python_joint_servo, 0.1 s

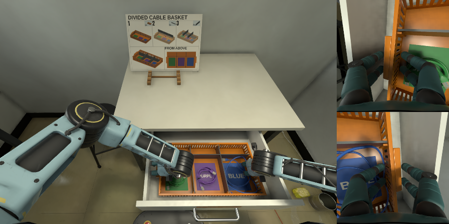R joints 38 74 -88 117 27 -70 158, 332 -389 653, 19 -37 -91, -8 -93 37, 32, tips 18 -24 131, 19 24 131, -19 24 131, -19 -24 131. L joints 73 -2 -125 91 -116 82 19, 332 36 653, 19 37 -91, 8 -93 -36, 33, tips 19 24 131, 19 -24 131, -19 -25 131, -19 24 131. Torso joints 632. Base. Head 0 52. Camera 128 -2 1325, 62 0 -79, 0 -100 0
right.servo_j([0.661, 1.295, -1.540, 2.045, 0.472, -1.220, 2.765])
right.gripper.move(0.032)
right.move_thumb(0.018, -0.024, 0.131)
right.move_index(0.019, 0.024, 0.131)
right.move_middle(-0.019, 0.024, 0.131)
right.move_ring(-0.019, -0.024, 0.131)
left.servo_j([1.274, -0.032, -2.183, 1.593, -2.033, 1.430, 0.334])
left.gripper.move(0.033)
left.move_thumb(0.019, 0.024, 0.131)
left.move_index(0.019, -0.024, 0.131)
left.move_middle(-0.019, -0.025, 0.131)
left.move_ring(-0.019, 0.024, 0.131)
torso.move(0.632)
base.move(0.000, 0.000, 0.000)
head.move(-0.001, 0.902)

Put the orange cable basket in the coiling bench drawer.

right.servo_j([0.661, 1.299, -1.539, 2.052, 0.473, -1.224, 2.766])
left.servo_j([1.277, -0.032, -2.180, 1.597, -2.030, 1.433, 0.335])
left.gripper.move(0.032)
left.move_middle(-0.019, -0.024, 0.131)
head.move(-0.002, 0.903)
